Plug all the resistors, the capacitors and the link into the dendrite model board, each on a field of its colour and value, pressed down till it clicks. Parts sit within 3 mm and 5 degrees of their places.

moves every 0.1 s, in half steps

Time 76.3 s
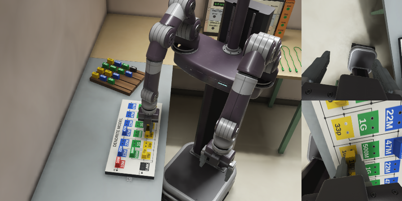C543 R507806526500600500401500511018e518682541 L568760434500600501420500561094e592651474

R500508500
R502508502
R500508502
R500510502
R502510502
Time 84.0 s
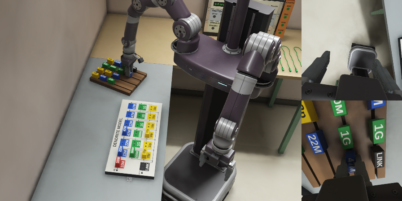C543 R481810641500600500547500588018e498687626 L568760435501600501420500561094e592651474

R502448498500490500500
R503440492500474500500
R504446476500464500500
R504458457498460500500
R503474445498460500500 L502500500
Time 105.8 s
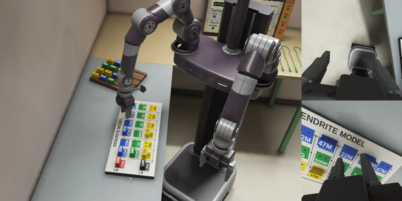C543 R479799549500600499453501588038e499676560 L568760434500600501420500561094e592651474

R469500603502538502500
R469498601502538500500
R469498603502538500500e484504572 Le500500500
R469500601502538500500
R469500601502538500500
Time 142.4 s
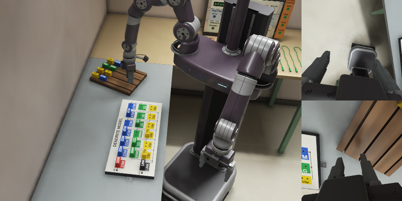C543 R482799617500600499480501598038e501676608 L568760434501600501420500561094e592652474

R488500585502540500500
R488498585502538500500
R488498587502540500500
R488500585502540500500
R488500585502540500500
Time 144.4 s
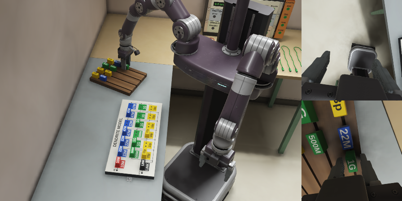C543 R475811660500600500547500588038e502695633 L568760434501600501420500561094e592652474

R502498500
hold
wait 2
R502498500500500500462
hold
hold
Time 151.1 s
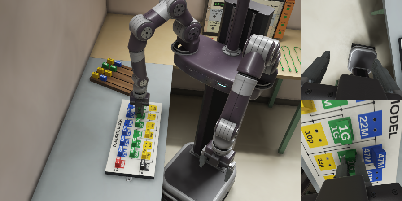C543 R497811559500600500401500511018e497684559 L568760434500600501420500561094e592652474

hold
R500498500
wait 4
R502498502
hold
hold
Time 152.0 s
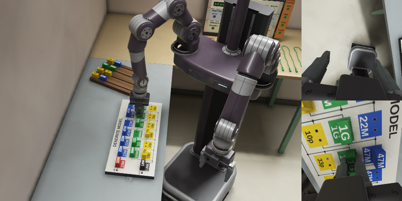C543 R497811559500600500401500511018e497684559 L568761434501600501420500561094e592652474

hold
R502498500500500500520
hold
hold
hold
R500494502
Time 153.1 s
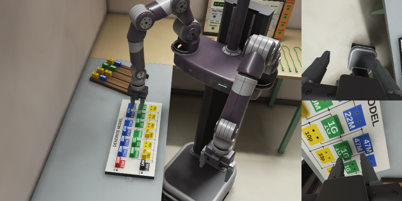C543 R493801563500600500405500530038e497675563 L568761434500600501420500561094e592652474

R466484547500538500500e466486543 Le498502500
R465494551500538500500e468494547
R463498552502538500500e464500545 Le500502498
R465498551502538500500e468500547
R465500551500538500500e468502545 Le500502498
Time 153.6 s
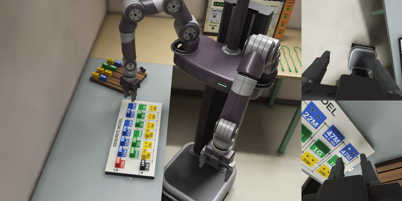C543 R483799577500600500421500562038e489673576 L568760434501600501420500561094e592652474

R464500549500538502500e464502545 Le500504500
R464500549500538500500e470502545
R465500551500540500500e480504546
R465500551500540500500e476504544 Le498502498
R464500549500538502500e466502543 Le500504500
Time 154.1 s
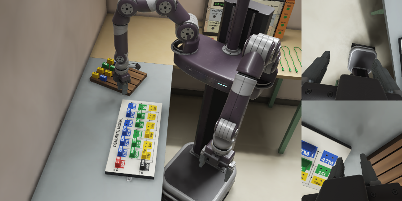C543 R472799591501600500449500586038e482673589 L568761434501600501420500561094e592652474

R468500545500534502500e465502539 Le500504500
R475500536500528500500e471502533 Le500504500
R483500530500522500500
R484498526500518502500
R482498526500520502500
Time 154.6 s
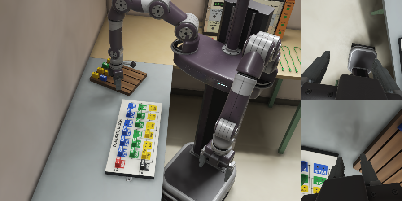C543 R466799600500600500471500596038e477674598 L568760434501600501420500561094e592652474

R481498532500526500500
R474498541502530500500
R468498547502532500500
R466498549500536500500
R465498551500538502500
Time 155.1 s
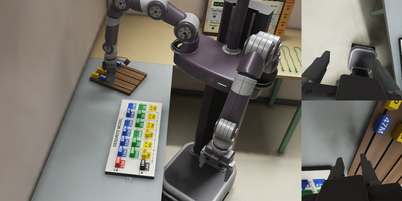C543 R458800611501600500497500600038e476676606 L568761434501600501420500561094e592652474

R464498549502538502500
R464498549502538500500
R465500551500538500500
R465504551500538502500
R466508549500538502500
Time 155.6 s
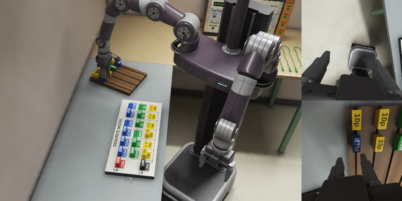C543 R448800625500600500533500594038e477681613 L568761434501600501420500561094e592652474

R473514539502530500500
R484520524502516500500
R493516511500506502500
R500506502500502502500
hold
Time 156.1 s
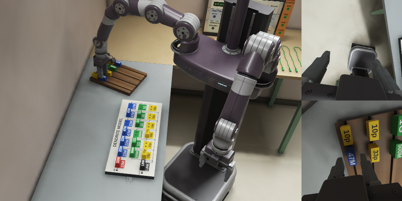C543 R444804631500600500547500588038e476688616 L568761434501600501420500561094e592652474

hold
R504514500
R504530500
R504528500
R502518500
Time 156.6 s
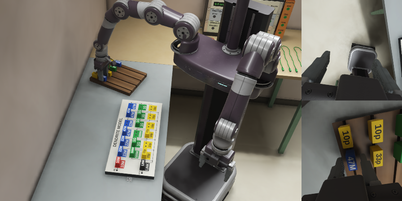C543 R444810631500600500547500588038e476692616 L568760434501600501420500561094e592652474

R502508500
hold
hold
hold
R502498500500500500462
hold
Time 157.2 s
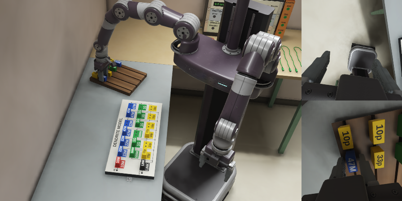C543 R444811630500600500547500588018e476693616 L568761434501600501420500561094e592652474

hold
hold
R504486500
R502466500
R504450500500492500500
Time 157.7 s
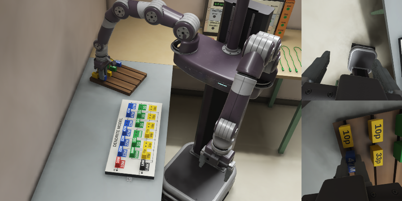C543 R444808630500600500547500588018e476690616 L568761434501600501420500561094e592652474

R506444497500476500500
R513448489500464500500
R520458476500460498500
R527470465498460498500
R533482461498462500500
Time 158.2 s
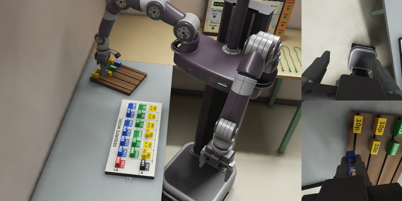C543 R447796626500600500518500598018e478677613 L568761434501600501420500561094e592652474

R534488459500462500500
R534492459500462500500
R536496457500460500500
R536498459498460500500
R536498459498462498500
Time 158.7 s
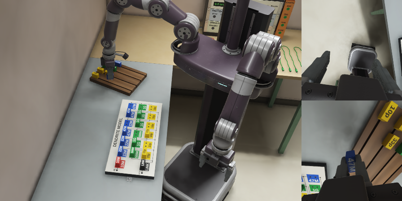C543 R456795614500600500481500598018e478672607 L568761434501600501420500561094e592652474

R534498459500462500500
R534498457500460500500
R536498457500460500500
R536498459500462500500
R536498459498462500500
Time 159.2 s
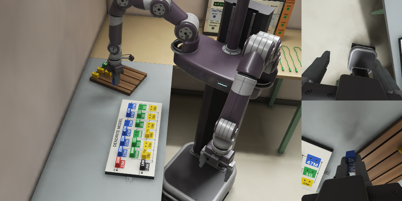C543 R464795603500600501450499586018e478669599 L568761434501600501420500561094e592652474

R534498459498462500500
R534498459500462500500
R536498459500462500500e493496465 Le500502500
R536498457500462500500
R534500459500460500500
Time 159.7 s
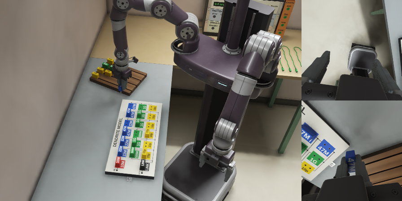C543 R474795590499600500420499560018e477668590 L568761434501600501420500561094e592652474

R536502459500460498500
R534504459500462500500
R534510459498460500500
R531518463498460500500
R527528469500462500500
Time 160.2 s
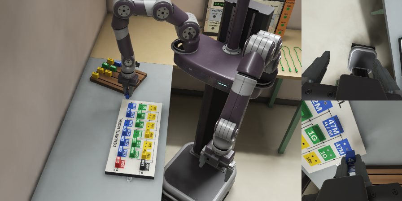C543 R482797579500600500404500526018e478671578 L568761434501600501420500561094e592652474

R518534480500468500500
R509534491498480500500
R504524500498492500500
R502510502
hold
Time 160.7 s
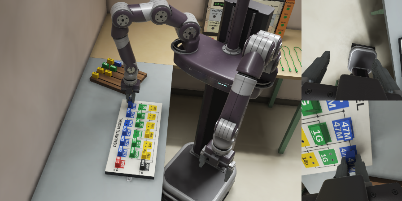C543 R485805576500600500401500510018e476679575 L568761434501600501420500561094e592652474

hold
hold
R500502502
R500506504
R500508502
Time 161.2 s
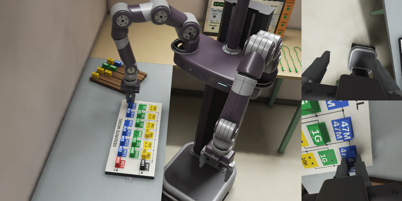C543 R485806577500600500401500510018e476680575 L568761434501600501420500561094e592652474

R500508502
R502508502
R504508500
R502508500
R502510500
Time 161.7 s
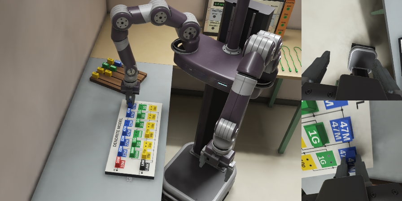C543 R485808577500600500401500511018e475682575 L568761434501600501420500561094e592652474

R502512500
R502514500
R502514500
R502516500
R502518500
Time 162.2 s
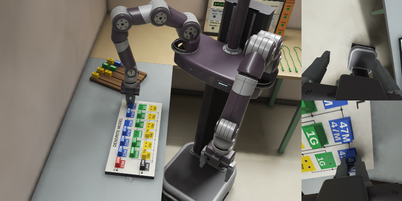C543 R485809577500600500401500511018e475684574 L568761434500600501420500561094e592652474

R502522500
R502526500
R502524500
R500500500500500500500
hold
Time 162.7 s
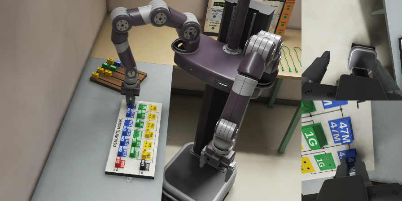C543 R485811577500600500401499511018e475685574 L568761434501600501420500561094e592652474

hold
hold
hold
hold
R502498500
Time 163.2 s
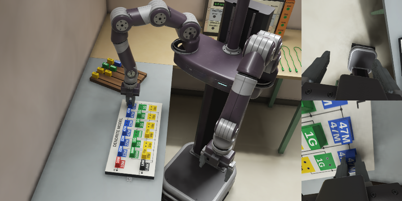C543 R485811577500600500401500511018e475685574 L568760434501600501420500561094e592652474

hold
hold
hold
R500498500500500500520
hold
hold
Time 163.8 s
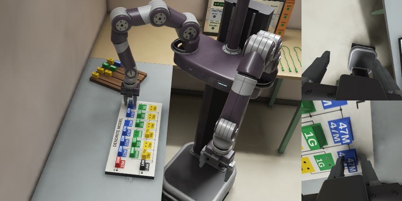C543 R484811576500600500401500511038e475685574 L568760434501600501420500561094e592652474

hold
R502496502
R502482502500502500500
R502466502500508500500
R497458510500520500500
R490458521500532500500
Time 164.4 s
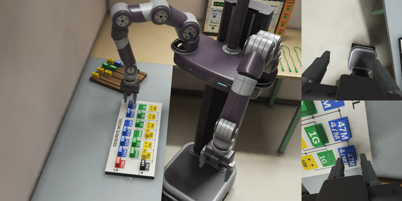C543 R484805577500600500402499518038e476679576 L568761434501600501420500561094e592652474

R485466534500538500500
R480478542500538500500
R478488546500538500500
R476494546500538500500
R476496546500538500500
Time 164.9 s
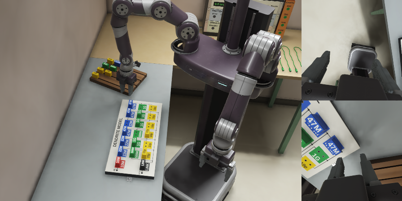C543 R478799588500600500414500551038e476673588 L568760434501600501420500561094e592652474

R476498546500538500500 L502500500
R478498546500538500500
R478498546502538500500
R478498546502538500500
R476498546500538500500
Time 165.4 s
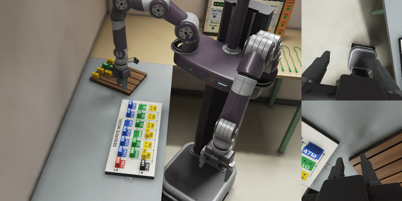C543 R472799601500600500438500578038e477673600 L568761434501600501420500561094e592652474

R478498546500538500500
R478500546500538502500
R478500546500538502500
R480498548502538500500
R478498548502538500500
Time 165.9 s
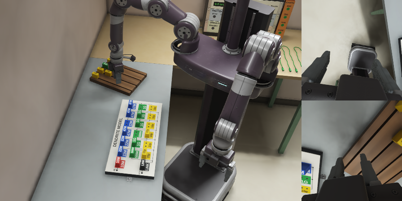C543 R465799614500600500470500595038e478674609 L568761434501600501420500561094e592652474

R476498546500538500500
R476498546500538500500
R478498548502538500500
R476498548502536502500
R476498546500536502500
